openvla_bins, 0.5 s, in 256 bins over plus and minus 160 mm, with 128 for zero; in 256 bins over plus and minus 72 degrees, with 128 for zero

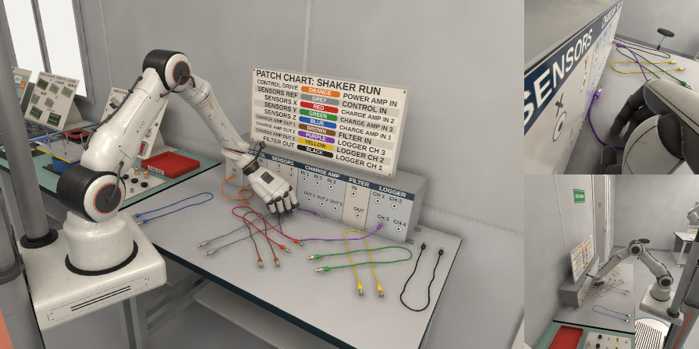R 79 131 1413, 24 77 59, 73 26 -63, 7, tips 24 46 155, 25 87 157, 9 62 105, -14 57 94, -30 55 85. Base. Camera 705, 3 -91 -41

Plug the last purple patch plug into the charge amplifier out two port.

128 134 131 128 128 128 13 128 128 128 128 128 128 128 128 128 128 128 128 128 128 128 128 128 128
